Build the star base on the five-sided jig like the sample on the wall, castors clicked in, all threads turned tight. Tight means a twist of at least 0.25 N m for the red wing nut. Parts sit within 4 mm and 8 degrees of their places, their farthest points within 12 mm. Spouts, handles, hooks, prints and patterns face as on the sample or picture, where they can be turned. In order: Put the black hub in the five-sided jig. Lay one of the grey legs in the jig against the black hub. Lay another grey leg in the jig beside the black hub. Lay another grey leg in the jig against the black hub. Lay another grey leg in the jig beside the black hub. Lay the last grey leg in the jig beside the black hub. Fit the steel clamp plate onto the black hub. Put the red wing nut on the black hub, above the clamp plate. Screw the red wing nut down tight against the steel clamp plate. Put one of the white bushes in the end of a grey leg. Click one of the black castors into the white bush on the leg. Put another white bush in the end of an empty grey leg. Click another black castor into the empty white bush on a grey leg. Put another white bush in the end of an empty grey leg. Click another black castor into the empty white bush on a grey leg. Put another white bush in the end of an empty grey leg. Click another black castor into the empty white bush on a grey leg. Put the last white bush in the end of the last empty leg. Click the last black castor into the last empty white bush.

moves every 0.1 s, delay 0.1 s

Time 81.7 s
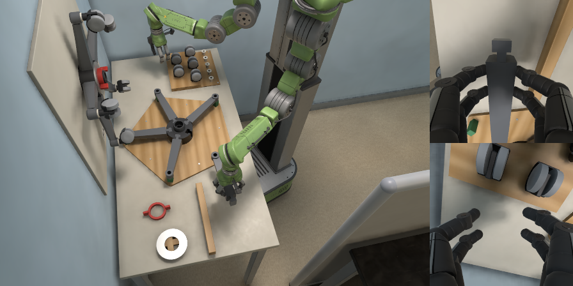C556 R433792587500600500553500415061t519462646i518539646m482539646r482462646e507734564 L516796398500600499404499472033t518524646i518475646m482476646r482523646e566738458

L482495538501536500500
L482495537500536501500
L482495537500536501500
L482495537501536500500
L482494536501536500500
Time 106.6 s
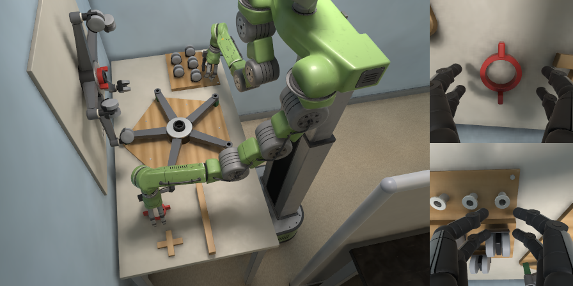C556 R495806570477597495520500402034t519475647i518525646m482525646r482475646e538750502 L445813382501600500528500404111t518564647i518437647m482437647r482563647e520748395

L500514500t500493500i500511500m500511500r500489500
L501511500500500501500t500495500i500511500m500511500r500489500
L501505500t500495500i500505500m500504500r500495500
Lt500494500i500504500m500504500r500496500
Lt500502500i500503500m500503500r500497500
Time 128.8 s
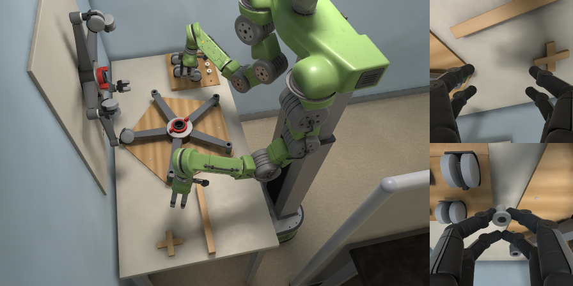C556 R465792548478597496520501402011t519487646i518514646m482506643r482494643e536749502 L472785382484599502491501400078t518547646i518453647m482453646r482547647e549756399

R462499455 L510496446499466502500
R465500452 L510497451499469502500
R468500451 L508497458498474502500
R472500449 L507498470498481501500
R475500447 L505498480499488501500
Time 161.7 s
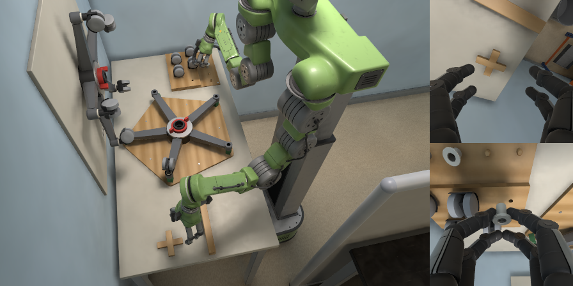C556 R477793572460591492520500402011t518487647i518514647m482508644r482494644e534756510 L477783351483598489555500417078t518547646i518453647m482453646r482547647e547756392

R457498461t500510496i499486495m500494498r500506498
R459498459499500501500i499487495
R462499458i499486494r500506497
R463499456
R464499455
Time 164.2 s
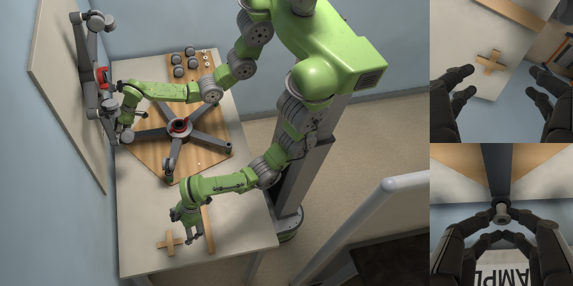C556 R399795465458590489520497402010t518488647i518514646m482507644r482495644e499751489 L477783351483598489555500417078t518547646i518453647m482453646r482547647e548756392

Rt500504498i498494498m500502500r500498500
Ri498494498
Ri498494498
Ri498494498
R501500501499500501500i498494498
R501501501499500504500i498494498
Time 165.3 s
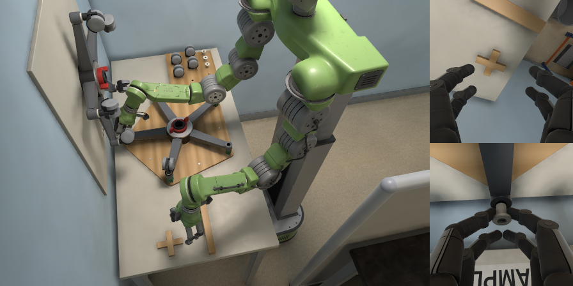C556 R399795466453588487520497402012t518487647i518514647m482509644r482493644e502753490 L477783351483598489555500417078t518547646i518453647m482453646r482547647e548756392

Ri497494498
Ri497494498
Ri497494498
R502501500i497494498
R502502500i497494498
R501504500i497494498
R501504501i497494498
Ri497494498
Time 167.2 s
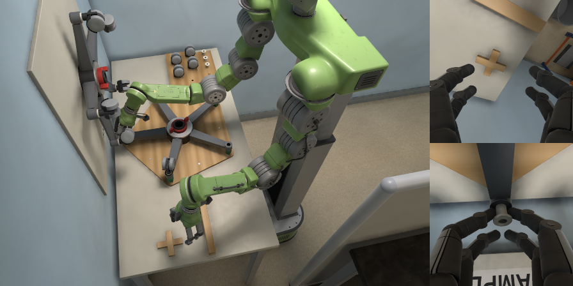C556 R399797465453588488520497402017t518485646i518518646m482512644r482490644e502753490 L477783351483598489555500417078t518547646i518453647m482453646r482547647e547756392

R507477505t500480500i500517500m500521502r500478502
R520477513t500486500i500515500m500519501r500480501
R533483522m500512500
R542490529m500506500
R546497536500500499500
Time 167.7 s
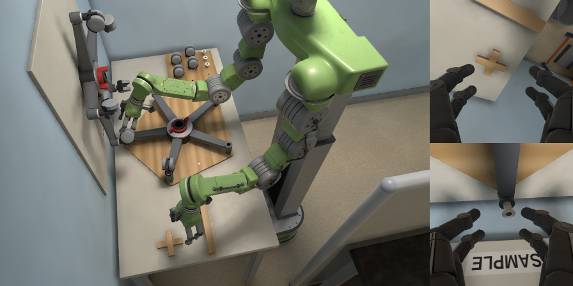C556 R408788472453587487520497402059t518462646i518537646m482537646r482464646e508755492 L477783351483598489555500417078t518547646i518453647m482453646r482547647e548756392

R544501540
R539503544501500499500
R533503548
R527503552501500499500
R524503555501501498500
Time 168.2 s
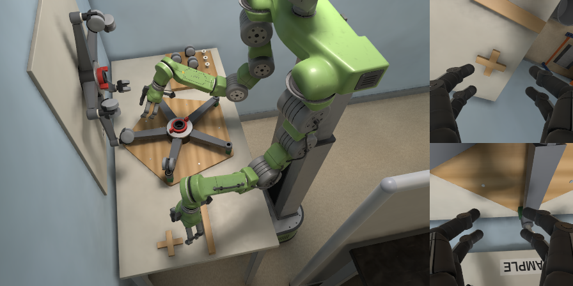C556 R428788496454588488520497402061t518462646i518538646m482538646r482463646e530759499 L477783351483598489555500417078t518547646i518453647m482453646r482547647e547756392

R523503556
R523503555
R523502556501500499500
R524502555502500498500
R524502555
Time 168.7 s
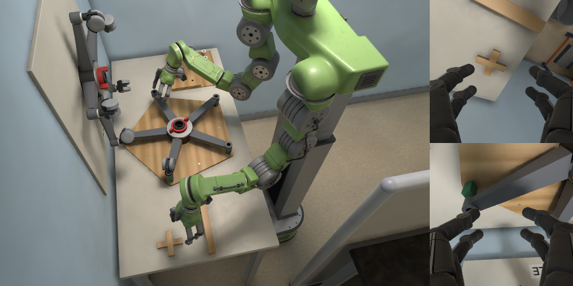C556 R439790521455589488520497402061t518462646i518538646m482538646r482463646e534759501 L477783351483598489555500417078t518547646i518453647m482453646r482547647e547756392

R525503554
R525503555501501499500
R525502554
R525502554502501498500
R526502554
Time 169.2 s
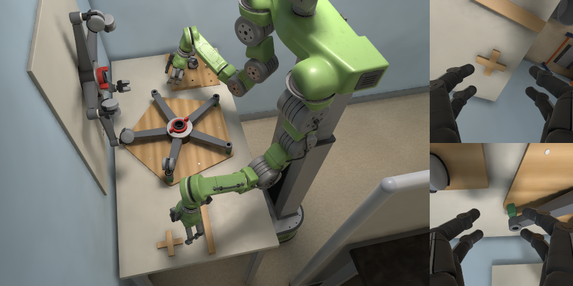C556 R451791549456589490519498402061t518462646i518538646m482538646r482463646e533759505 L477783351483598489555500417078t518547646i518453647m482453646r482547647e547756392

R526503553
R527502553501500499500
R527502553501501498500
R528503553
R526505548502501498500
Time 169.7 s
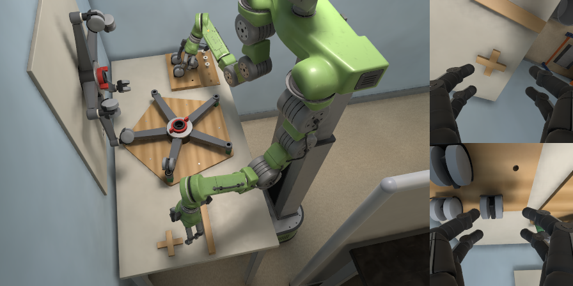C556 R464793576458590491518498402061t518462646i518538646m482538646r482463646e529756516 L477783351483598489555500417078t518547646i518453647m482453646r482547647e547756392

R524507543
R519507533
R513505522
R508503512
R504501505
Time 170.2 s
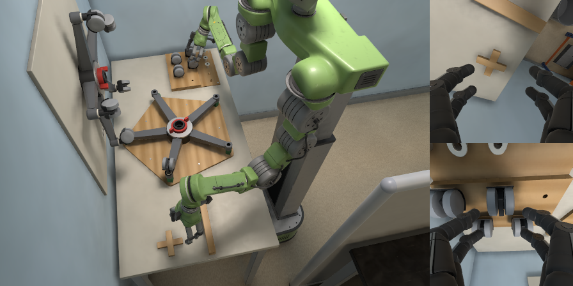C556 R474796594459591492518499402061t518462646i518538646m482538646r482463646e528753528 L477783351483598489555500417078t518547646i518453647m482453646r482547647e547756392

hold
hold
hold
hold
R503506498500499500500e501496497 Le502495501
R504514496500498500500
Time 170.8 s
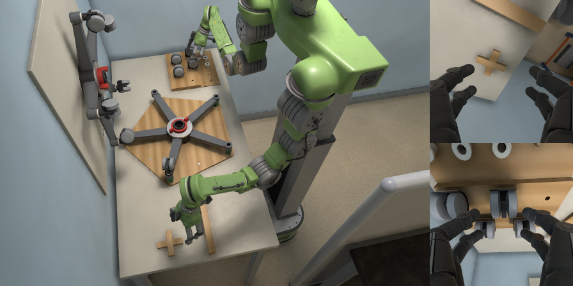C556 R474796595460591492518500402061t518462646i518538646m482538646r482463646e528753529 L477783351483598489555500417078t518547646i518453647m482453646r482547647e547756392

R504520496
R503522497
R501516499501500500500
R501512499e500508499 Le500499500
Re500507500
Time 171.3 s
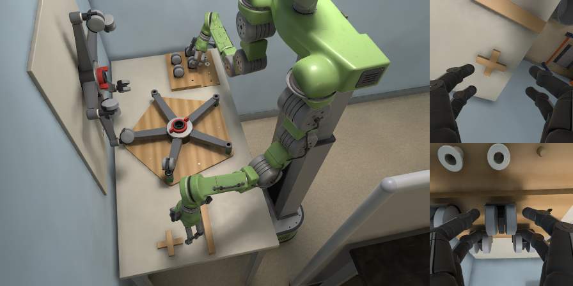C556 R475805593460591492520500402061t518462646i518538646m482538646r482463646e528753527 L477783351483598489555500417078t518547646i518453647m482453646r482547647e548755393

hold
hold
hold
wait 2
R501500500t500506500i500495500m500495500r500505500
R501501500500499500500t500511500i500489500m500489500r500511500
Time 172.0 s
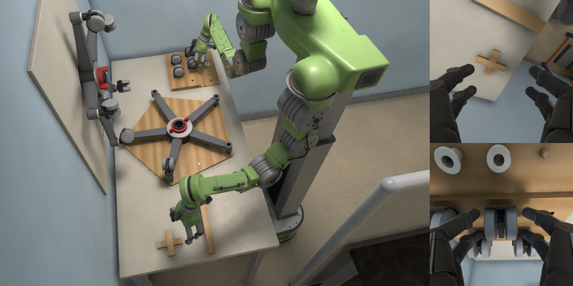C556 R475807593460591492520500402060t518462646i518538646m482538646r482463646e528755527 L477783351483598489555500417078t518547646i518453647m482453646r482547647e548755393

Rt500512500i500488500m500488500r500512500
Rt500510500i500489500m500489500r500510500
Rt500512496i500483495m500483495r500517495
Rt500528488i500460481m500459481r500540481
Rt500542476i500444462m500444461r500556462
R502497500t500542475i500444461m500444460r500556461
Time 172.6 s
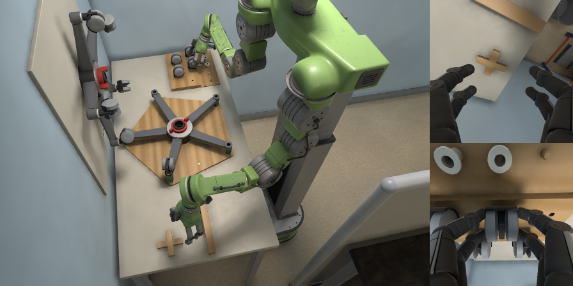C556 R475807593460591492521500402039t518473646i518528646m482528646r482473646e528755527 L477783351483598489555500417078t518547646i518453647m482453646r482547647e548755393

R502489499t500541476m500444461
R501478499r500555462
R498465497
R492456494
R482453489
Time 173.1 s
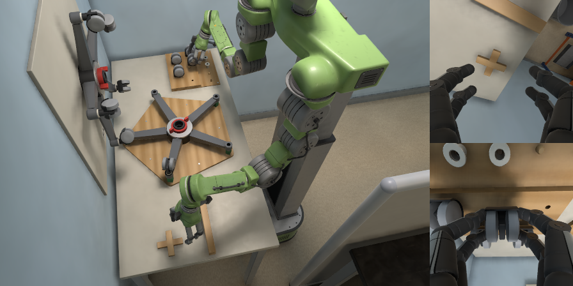C556 R475800593460591492521500402038t518474645i518528645m482528646r482474645e528754527 L477783351483598488555500417078t518547646i518453647m482453646r482547647e548755393

R473456483
R464469475
R458482469
R456491464
R458494461500500500500
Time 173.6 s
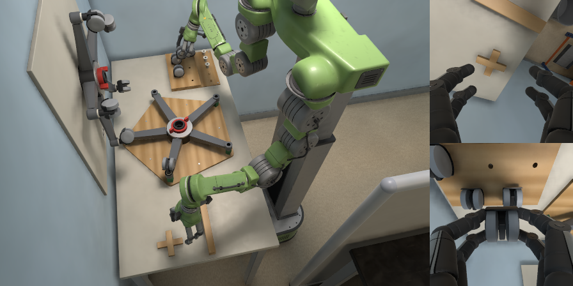C556 R460782583461592492521500402038t518474645i518528645m482528646r482474645e522751527 L477783351483598488555500417078t518547646i518453647m482453646r482547647e548755393

R461497458
R464497455500500500500
R468497452
R471497450
R475497447499500500500
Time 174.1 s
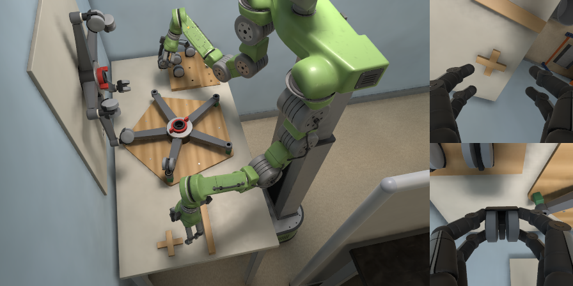C556 R438781559462592493520501402038t518475645i518528645m482528646r482474645e516753517 L477783351483598488555500417078t518547646i518453647m482453646r482547647e548755393

R479496446
R484496445500500500500
R488497443
R492497442
R496497442
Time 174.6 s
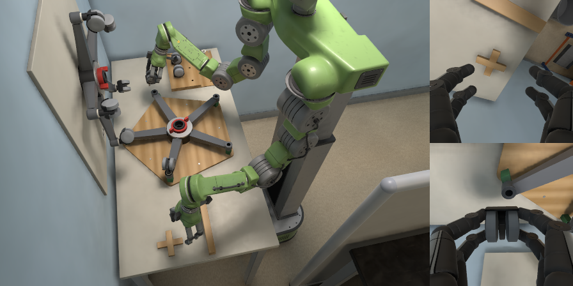C556 R429780534462592493520501402038t518475645i518528645m482528646r482474645e516754509 L477783351483598488555500417078t518547646i518453647m482453646r482547647e548755393

R499497442499499500500
R502497442
R504497442
R504497443
R497497444500500499500
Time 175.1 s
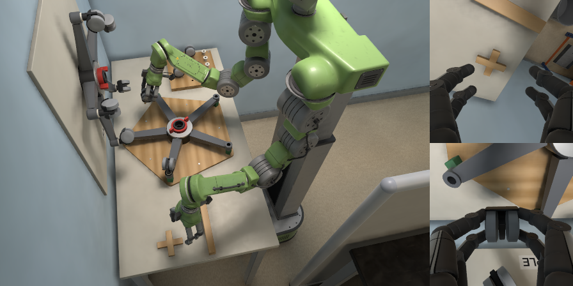C556 R428779504463592493520501402038t518475645i518528645m482528646r482474645e519756501 L477783351483598489555500417078t518547646i518453647m482453646r482547647e548755393

R487497446
R475497450
R467497456
R465497463
R468496470
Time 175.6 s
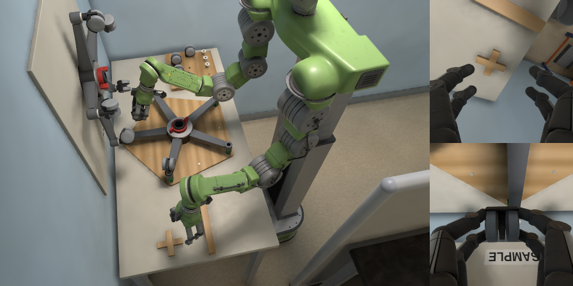C556 R419778477464593494520501402038t518475645i518528645m482528646r482474645e510753493 L477783351483598489555500417078t518547646i518453647m482453646r482547647e548755393

R477497480
R485497488
R493498495
hold
hold
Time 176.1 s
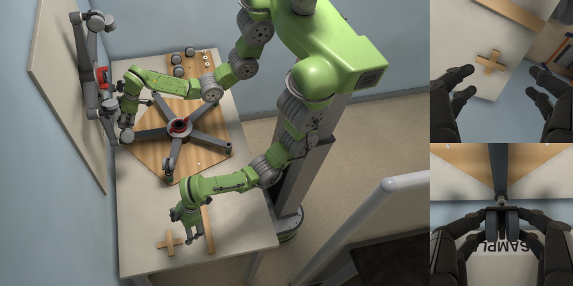C556 R408777467464593493520501402038t518475645i518528645m482528646r482474645e500749488 L477783351483598489555500417078t518547646i518453647m482453646r482547647e548755393

hold
hold
R500506502499499499500
R499511502498498499500
R499513502
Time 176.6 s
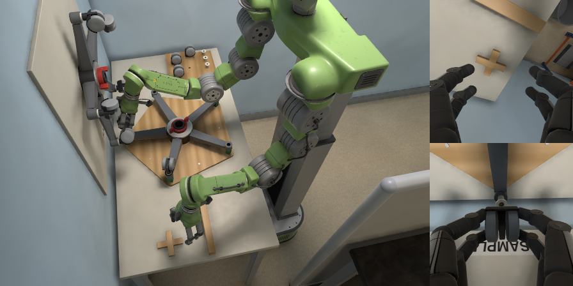C556 R408778467464593492521500402038t518475645i518528645m482528646r482474645e500749489 L477783351483598489555500417078t518547646i518453647m482453646r482547647e548755393

R500510502
R501511502
R501512501500500500500
R501513500500500499500
R501513500500500499500
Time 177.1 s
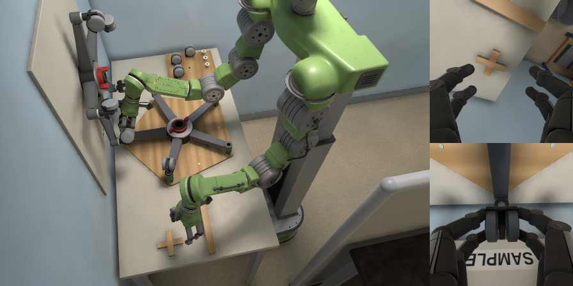C556 R407785468465593491522499402038t518475645i518528645m482528646r482474645e501751490 L477783351483598489555500417078t518547646i518453647m482453646r482547647e548755393

R501513501500500499500
R502517501
R502520501500500498500t501540478m500443461r500554464
R501523501
R501521501t500540477i500444462m500444462r500554464
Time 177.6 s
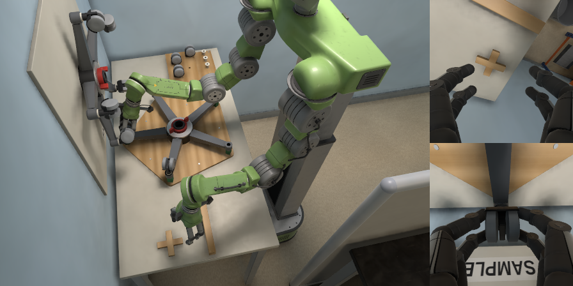C556 R407789467465593490522498402038t518475645i518528645m482528646r482474645e501751490 L478783351483598489555500417078t518547646i518453647m482453646r482547647e548755393

R501517501
hold
hold
R502506501500500499500
R502501501500500500500
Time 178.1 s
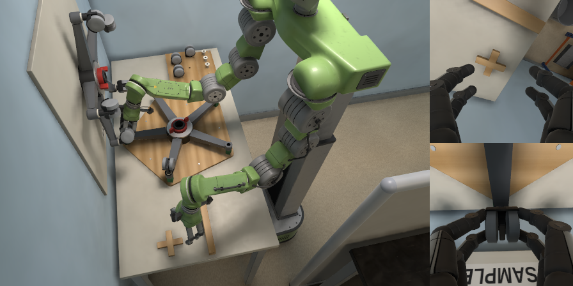C556 R407791467465593490522498403038t518475645i518528645m482528646r482474645e502752490 L478783351483598489555500417078t518547646i518453647m482453646r482547647e548755393

R501500503
R501500505
R501500506
R501500506
hold
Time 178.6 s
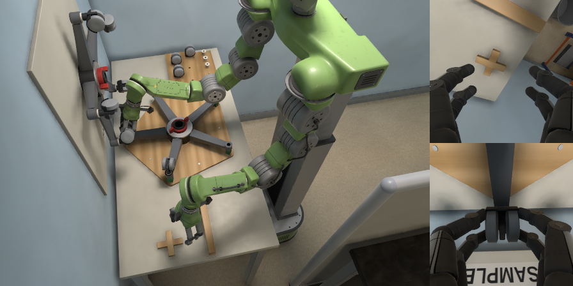C556 R407791469465593490522498403038t518475645i518528646m482528646r482474645e502752490 L477783351483598489555500417078t518547646i518453647m482453646r482547647e548755393

hold
hold
R501505501501500499500
R501510501501500498500
R501515501501500497500
R501520501
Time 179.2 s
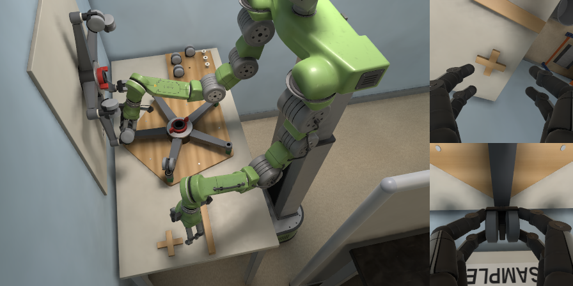C556 R407791469465593491522499403038t518475645i518528645m482528646r482474645e502752491 L478783351483598489555500417078t518547646i518453647m482453646r482547647e548755393

R500525501501501496500
R501528501501500495500
R501528501501500495500
R501527502
hold
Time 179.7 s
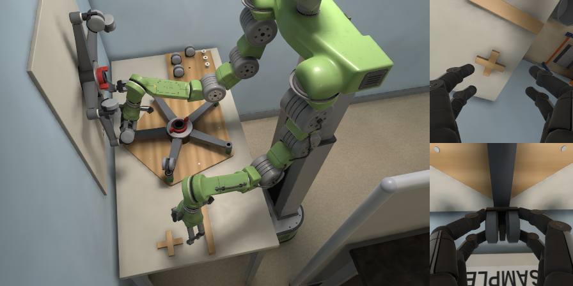C556 R407792469465593491522499402038t518475645i518528645m482528645r482475644e500752490 L479782351483598489555500417078t518547646i518453647m482453646r482547647e548755393

R501525502
R501514502500500498500
R501504502500500500500
R501501502500500500500
R501501501500500500500
hold
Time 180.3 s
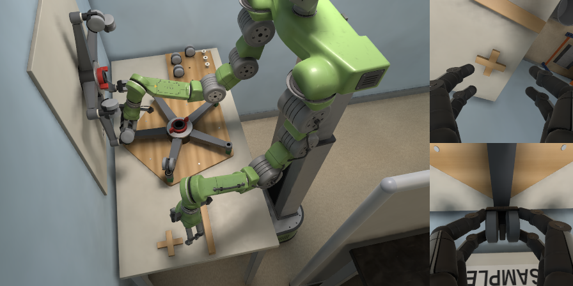C556 R407792469465593490522498402038t518475645i518528645m482528645r482475644e502753491 L477783351483598489555500417078t518547646i518453647m482453646r482547647e548755393

hold
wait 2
Rt500532485i500453475m500453475r500544476
R501503501t500512496i500482495m500482495r500517495
Rt500499500i500500501m500500501r500500501
R501502501t500499500i500501500m500501500r500499500
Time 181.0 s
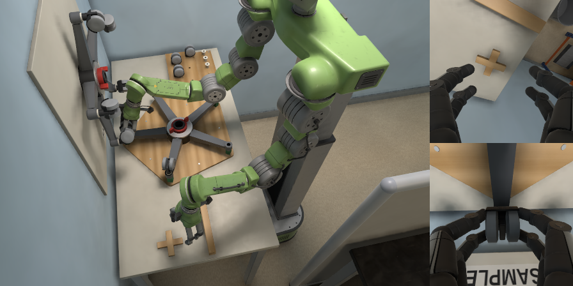C556 R407792469465593490522498402039t518474645i518529646m482528646r482474645e502752491 L477783351483598489555500417078t518547646i518453647m482453646r482547647e548755393

Rt500499500i500501500m500501500r500499500
R501501501t500498500i500501500m500501500r500499500
R501492501t500495500i500503500m500503500r500495500
R502480501t500494501i500504500m500504500r500493501
R506468504
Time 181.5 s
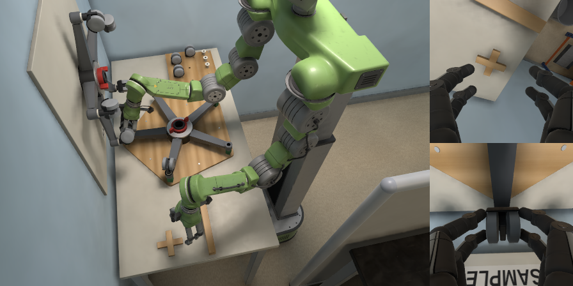C556 R407791470465593491522498402046t518471645i518533646m482532646r482471645e502752491 L477783351483598489555500417078t518547646i518453647m482453646r482547647e548755393

R513464508t500497501i500501500r500497501
R526473518
R538487529500500499500
R543499538
R541504542501500498500
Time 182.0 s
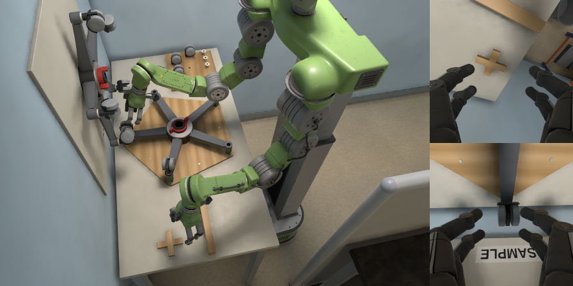C556 R416778476465593490522498402054t518466646i518535646m482535646r482465647e508753493 L477783351483598489555500417078t518547646i518453647m482453646r482547647e548755393

R535508546
R530509550501500498500
R526510552501500498500
R525509552501501498500
R525509553501501498500
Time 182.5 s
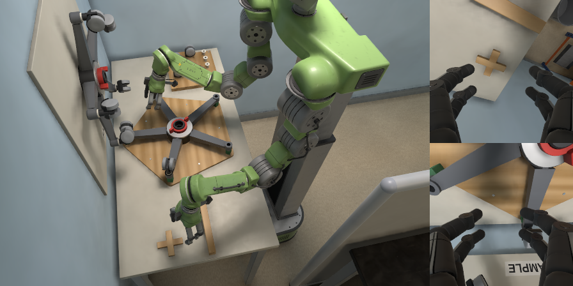C556 R433781500467594491522498402054t518465646i518535646m482535646r482465647e523756500 L477783351483598489555500417078t518547646i518453647m482453646r482547647e548755393

R525508552501500498500
R526509552501500498500
R526509552
R527509552501501498500
R528509552502501498500
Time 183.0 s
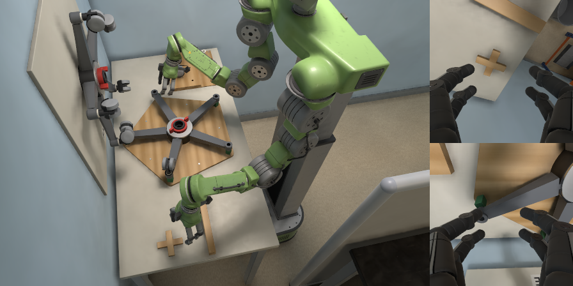C556 R446786526469595491522498402054t518465646i518535646m482535646r482465647e530757503 L477783351483598489555500417078t518547646i518453647m482453646r482547647e548755393

R528509551502500498500
R528509550501500498500
R529508551501501498500
R530508551502501498500
R530508550
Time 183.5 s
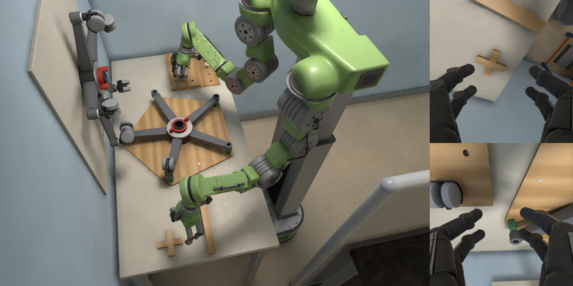C556 R461791555472596492521498402054t518465646i518535646m482535646r482465647e530756508 L477783351483598489555500417078t518547646i518453647m482453646r482547647e548755393

R530509549501500498500
R530511548501500498500
R531513548501501498500
R531517547502501498500
R530518545502500498500
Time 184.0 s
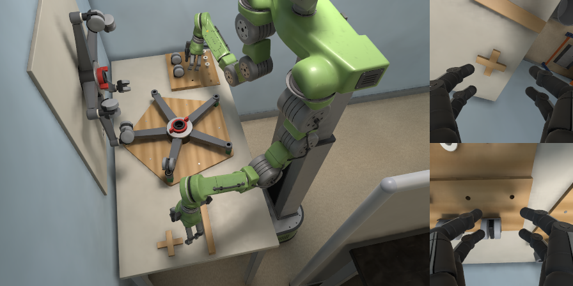C556 R475796577474596493521498402054t518465646i518535646m482535646r482465647e529755517 L477783351483598489555500417078t518547646i518453647m482453646r482547647e548755393

R527518539
R524516534
R517511524501501499500
R512507515
R506503507
